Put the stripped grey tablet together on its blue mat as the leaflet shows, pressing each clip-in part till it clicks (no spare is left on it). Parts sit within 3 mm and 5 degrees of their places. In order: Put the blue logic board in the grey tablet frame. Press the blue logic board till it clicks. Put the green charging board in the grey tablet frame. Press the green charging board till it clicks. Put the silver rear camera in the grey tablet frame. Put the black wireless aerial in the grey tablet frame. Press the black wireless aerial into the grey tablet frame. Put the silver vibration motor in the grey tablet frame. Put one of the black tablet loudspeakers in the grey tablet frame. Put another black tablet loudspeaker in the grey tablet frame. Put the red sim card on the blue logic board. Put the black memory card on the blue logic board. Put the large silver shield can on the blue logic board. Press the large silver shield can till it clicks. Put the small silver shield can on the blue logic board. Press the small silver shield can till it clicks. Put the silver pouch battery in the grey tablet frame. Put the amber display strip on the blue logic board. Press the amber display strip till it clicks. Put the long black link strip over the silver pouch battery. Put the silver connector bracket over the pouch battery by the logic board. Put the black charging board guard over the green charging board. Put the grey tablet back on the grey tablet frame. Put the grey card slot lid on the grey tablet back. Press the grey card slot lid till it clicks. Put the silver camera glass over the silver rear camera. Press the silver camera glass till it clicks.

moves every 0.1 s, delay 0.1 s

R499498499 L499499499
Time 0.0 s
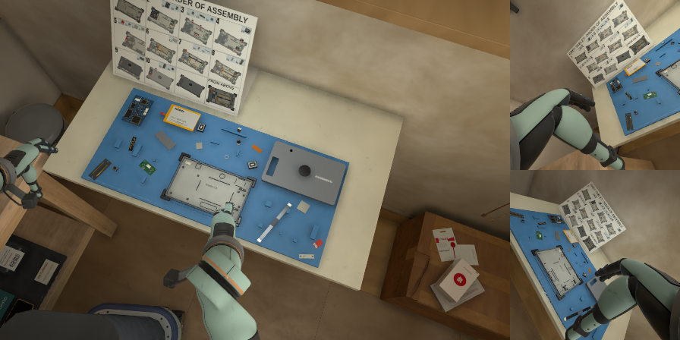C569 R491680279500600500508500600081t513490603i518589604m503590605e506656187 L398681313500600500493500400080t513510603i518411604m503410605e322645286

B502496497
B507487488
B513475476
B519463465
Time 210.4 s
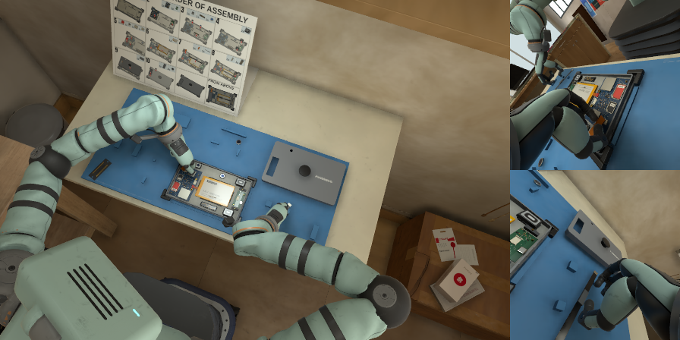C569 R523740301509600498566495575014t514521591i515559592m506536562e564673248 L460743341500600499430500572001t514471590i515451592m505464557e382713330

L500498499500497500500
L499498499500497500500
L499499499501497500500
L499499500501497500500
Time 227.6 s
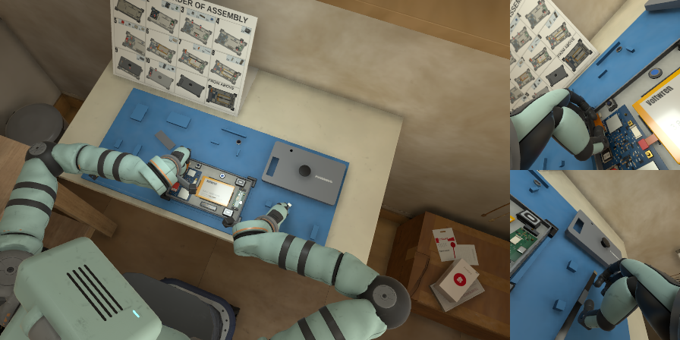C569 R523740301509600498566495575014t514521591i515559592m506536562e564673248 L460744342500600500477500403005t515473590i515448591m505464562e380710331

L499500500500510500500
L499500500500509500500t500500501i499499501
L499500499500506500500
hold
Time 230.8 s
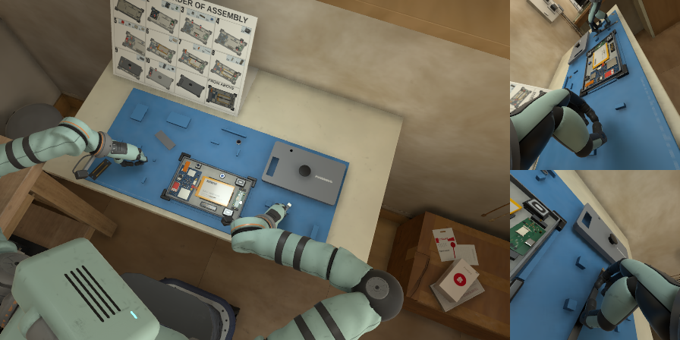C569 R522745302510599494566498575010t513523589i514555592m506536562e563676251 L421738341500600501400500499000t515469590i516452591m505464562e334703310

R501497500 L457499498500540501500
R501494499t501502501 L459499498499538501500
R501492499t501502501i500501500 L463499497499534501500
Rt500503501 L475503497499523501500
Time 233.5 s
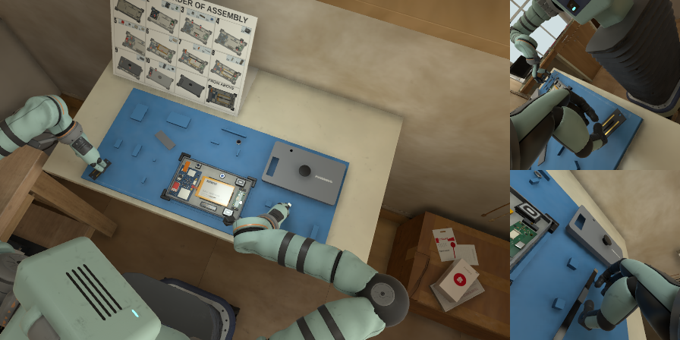C569 R524741301510599494566497575014t514520591i514558591m506536562e564673249 L400741340500600500421500561000t515469590i516451592m505464563e331701307

R498504501502500501500t500499500
R496508501503500503500
R497509500
R499507499
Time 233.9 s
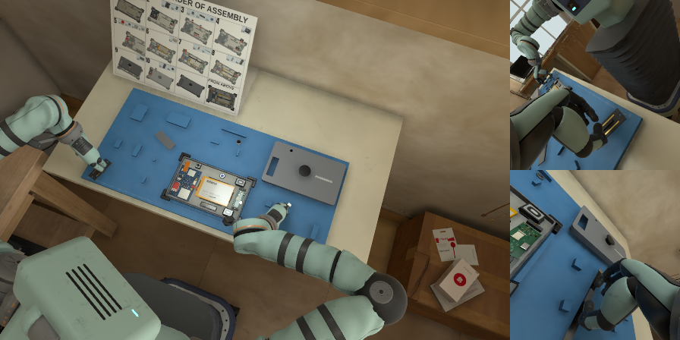C569 R523745302508600496566497575015t514520591i514559591m506536562e564676250 L400741340500600500421500561000t515469590i516451592m505464563e331701307

R500504499
hold
hold
hold
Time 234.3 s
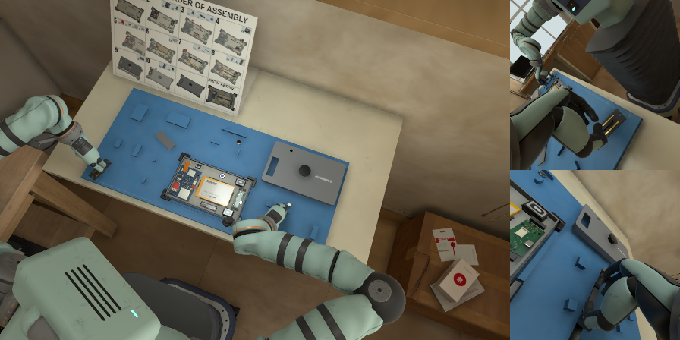C569 R522746302508600497566497575015t514520590i514559591m506536562e564677250 L400741340500600500421500561000t515469590i516451592m505464563e331701307

hold
Rt501505500i501496500
hold
R501499499i500496500
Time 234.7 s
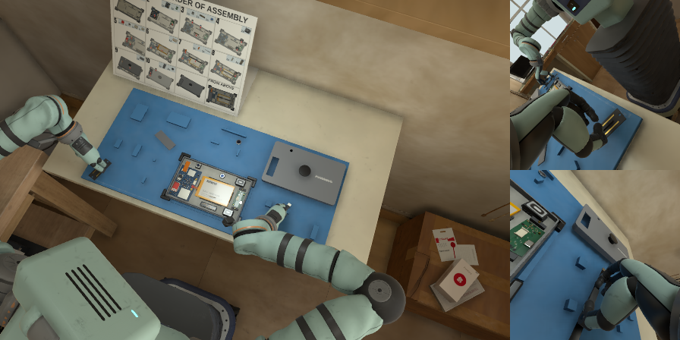C569 R522746302508600497566497575012t514522590i515556591m506536562e564677250 L400741340500600500421500561000t515469590i516451592m505464563e331701307

R501499499t500498500
Rt500500499i500498499
Rt500504498i501496498m500500498
Rt500507498i501494498m500500497
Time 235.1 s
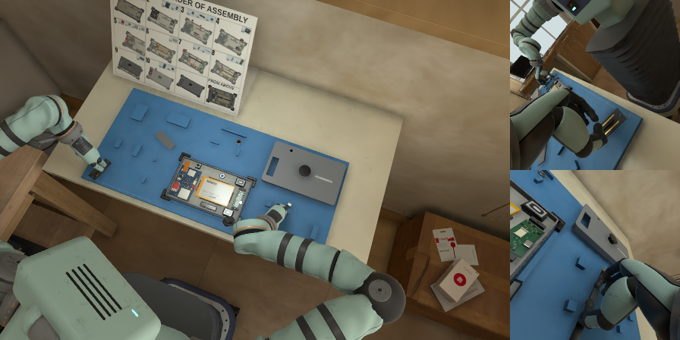C569 R523746302508600497566497575012t514522590i515555591m506536562e564677250 L400741341500600500421500561000t515469590i516451592m505464563e331701307

hold
Rt501507498i501493498m500500497
Rt501508498i501492497m500500497
R500498499
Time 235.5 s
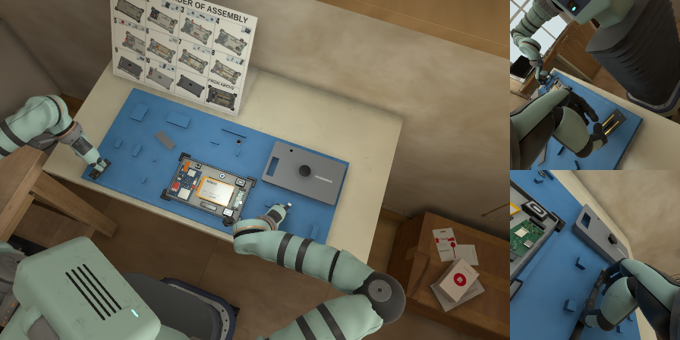C569 R522746302508600497566497575011t514523590i515555591m506536558e564677250 L400741340500600500421500561000t515469590i516451592m505464563e331701307

R500496499m500500497
R501493499
R501490499
R500492498m500500498
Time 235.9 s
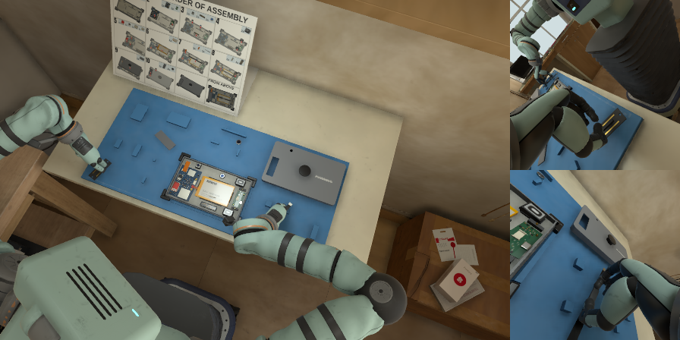C569 R523743302508600497566497575011t514523591i515555591m506536555e564675249 L400741341500600500421500561000t515469590i516451592m505464563e331701307

R499496498
hold
Rm500501499
hold
R500496500500499500500
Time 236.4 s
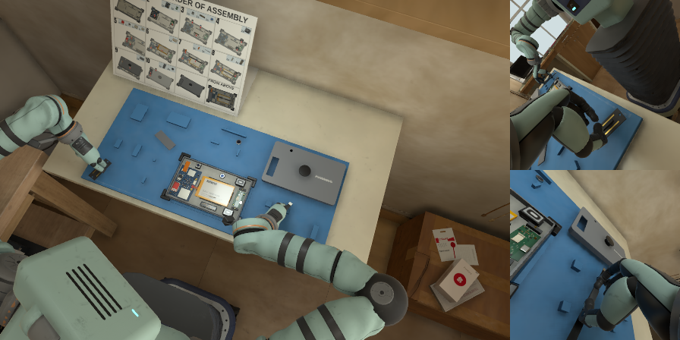C569 R523743302508600497566497575011t515523591i515555591m506537553e564675249 L400741341500600500421500561000t515469590i516451592m505464563e331701307

R498492500500497500500
R496491501501494500500
R493494502501491500500
R491498503500488501500
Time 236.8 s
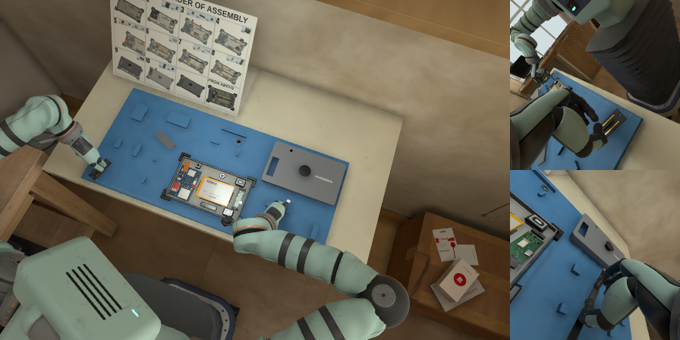C569 R521740303508600498561497579011t515523591i515555591m506537553e564674248 L400741340500600500421500561000t515469590i516451592m505464563e331701307

R491499504500486501500
R491499504500486501500
R490499504500486501500
R490499503500486501500
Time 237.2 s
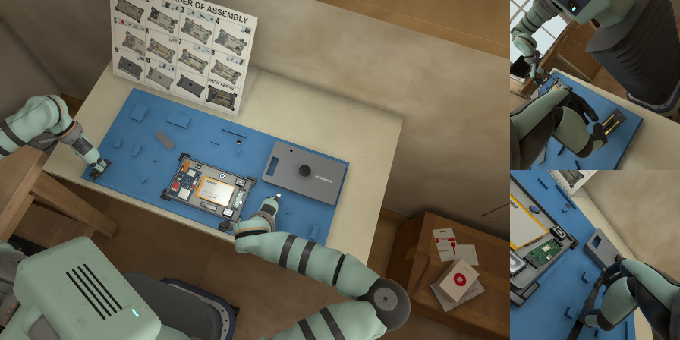C569 R516740306507600499541498591011t515523591i515555591m506537553e565676247 L400741340500600500421500561000t515469590i516451592m505464563e331701307

R490499503501486501500
R490498504501486501500
R490499504500486501500
R490499504500487501500
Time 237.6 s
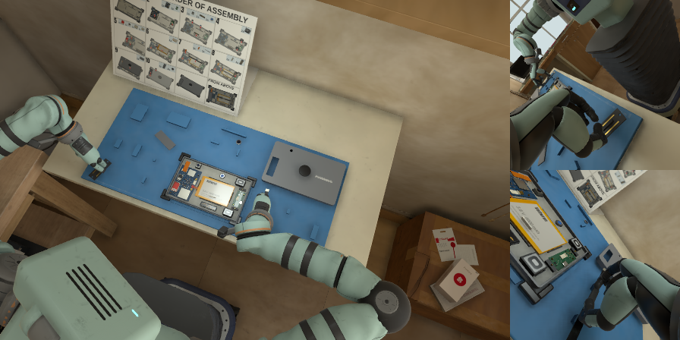C569 R512740308507600501520498598011t515523591i515555591m506537553e566678246 L400741340500600500421500561000t515469590i516451592m505464563e331701307

R490498504500487501500
R490498504500486501500
R490499504500486501500
R490499504500486501500t500508496
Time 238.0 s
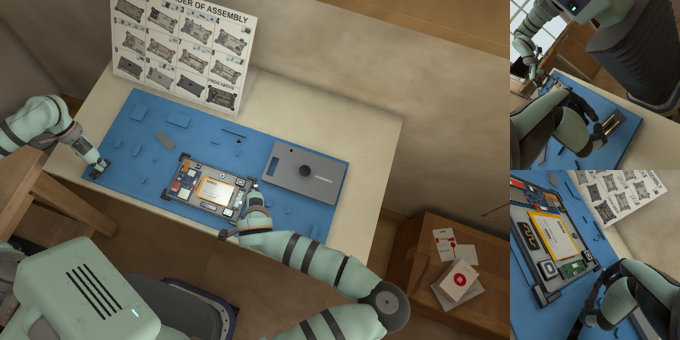C569 R508740310506600502502498600011t515523591i515555591m506537553e566679246 L400741340500600500421500561000t515469590i516451592m505464563e331701307

R491499504500486501500
R490499504500486501500
R490498504500486501500
R490498504500486501500e498498504
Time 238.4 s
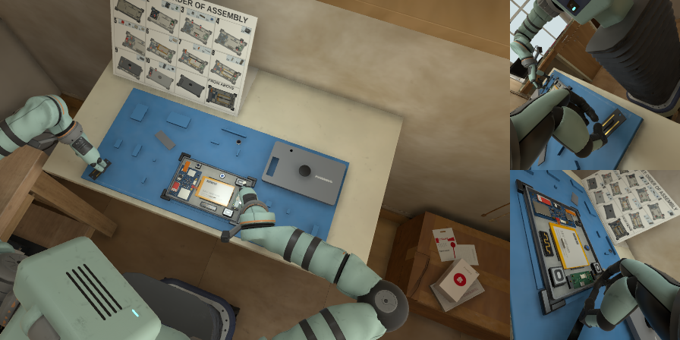C569 R503740313504600502478499598011t514523591i514555592m506537553e566680247 L400741340500600500421500561000t515469590i516451592m505464563e331701307

R490499504500487501500
R490499504500487501500
R491498504500486500500
R490498504500486500500
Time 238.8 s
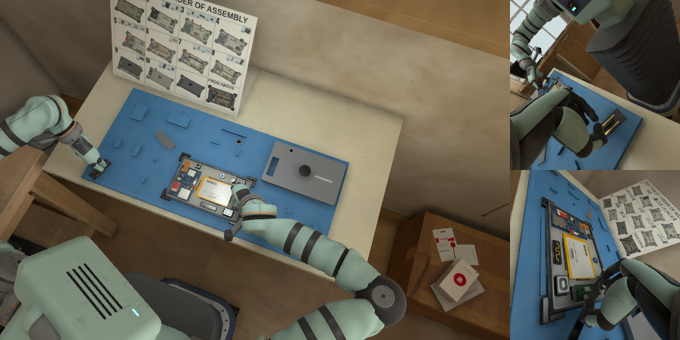C569 R498740315503600503458499591011t514523591i514555592m506537553e564679249 L400741341500600500421500561000t515469590i516451592m505464563e331701307

R490499504500486501500
R490499504499486501500
R490498504499486501500
R490498504500487500500
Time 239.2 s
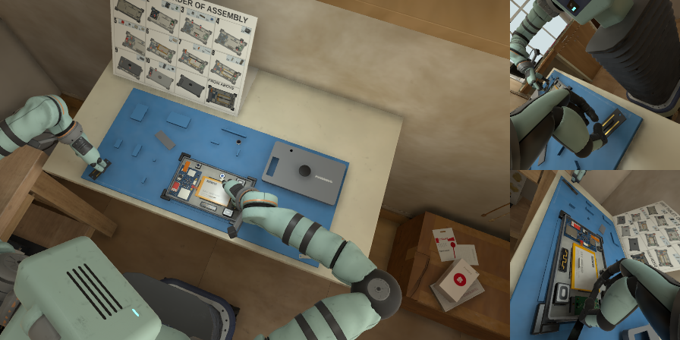C569 R494740317502600502442499581011t514523591i514555592m506537553e563680252 L400741340500600500421500561000t515469590i516451592m505464563e331701307

R490499504500487500500
R490499504500486501500
R490498504500486501500
R491499504499486500500
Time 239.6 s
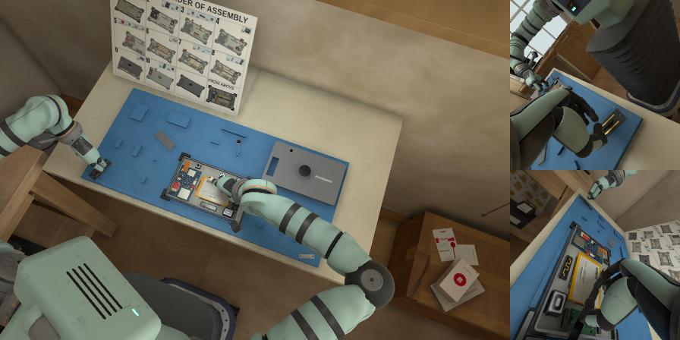C569 R489740320500600502425499566011t514523591i514555592m506537553e560681257 L400741340500600500421500561000t515469590i516451592m505464563e331701307

R490499504499486500500
R490498504500486500500
R490498503500486500500
R491499503500487500500
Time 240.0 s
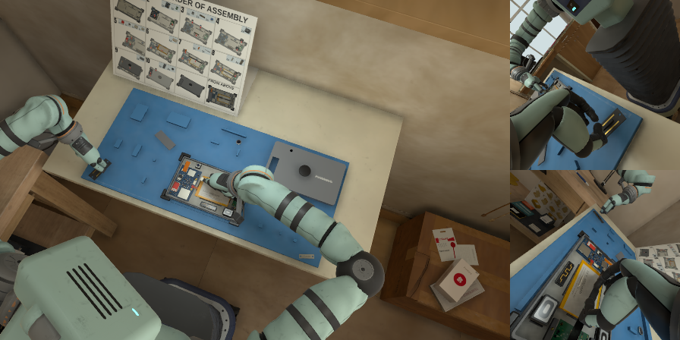C569 R485740322500600501412500548011t514523591i514555592m506537553e557684262 L400741341500600500421500561000t515469590i516451592m505464563e331701307

R492499503500488501500
R494502502499491500500
R496506501500495500500
R498506500500497500500
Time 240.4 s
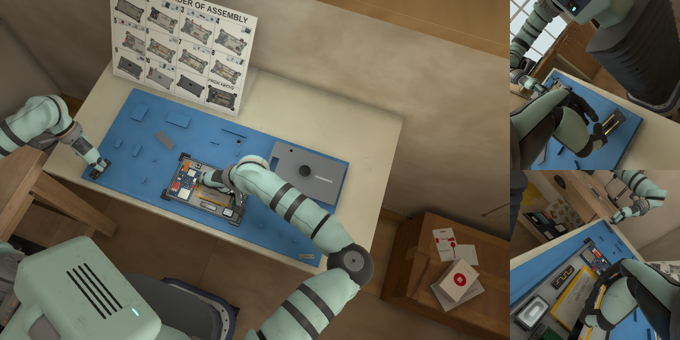C569 R482742324500600500406500535011t514523591i514555592m506537553e554687266 L400741341500600500421500561000t515469590i516451592m505464563e331701307

R500502499500499500500
hold
hold
hold
R500502498500501500500
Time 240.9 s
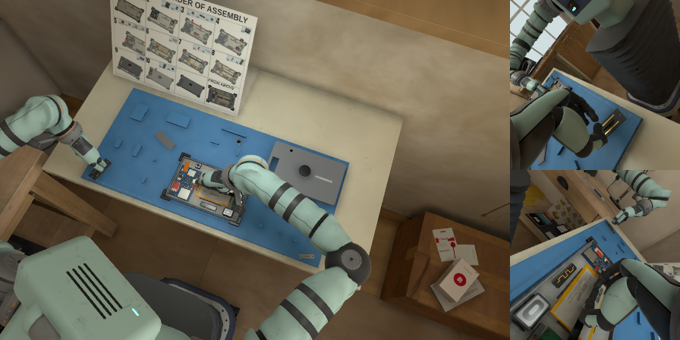C569 R482743324500600500406500534011t514523591i514555592m506537553e554688266 L400741340500600500421500561000t515469590i516451592m505464563e331701307

R501504498500502500500
R501505499
R501504499
R500505499
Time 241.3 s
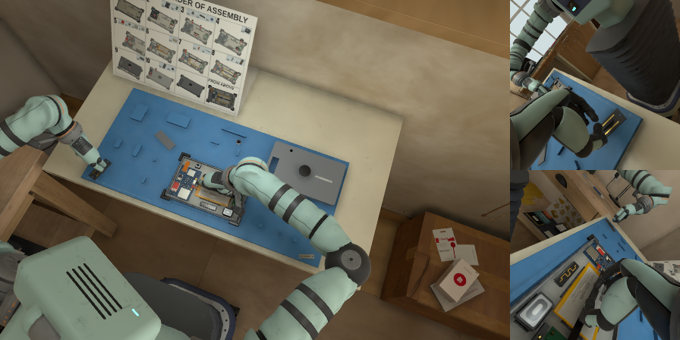C569 R482744324500600500407500536011t514523590i514555591m506537553e554689266 L400741340500600500421500561000t515469590i516451592m505464563e331701307

R500507499
Rt499507498
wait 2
R500499500500500500500
hold
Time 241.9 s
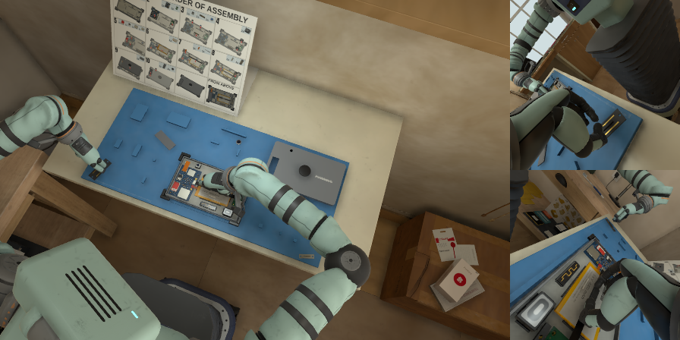C569 R482745324500600500407500536011t514523590i515556591m506537553e554690266 L400741340500600500421500561000t515469590i516451592m505464563e331701307

hold
hold
R500499499
hold
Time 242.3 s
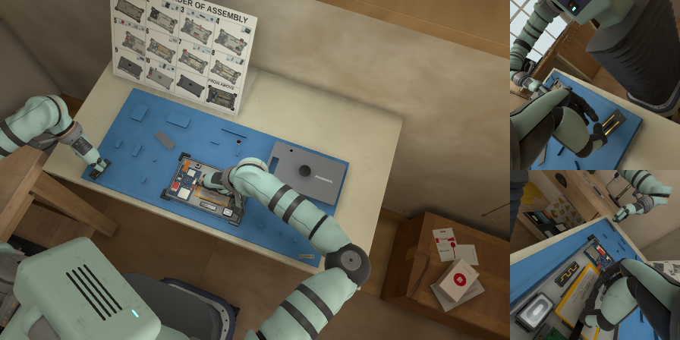C569 R482745324500600500407500536011t514523590i515555591m506537553e554689266 L400741340500600500421500561000t515469590i516451592m505464563e331701307

hold
hold
R500499499
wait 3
Rt499506498i501494498
R501502499t500502499i501498499
R501505499t500499500i500501500
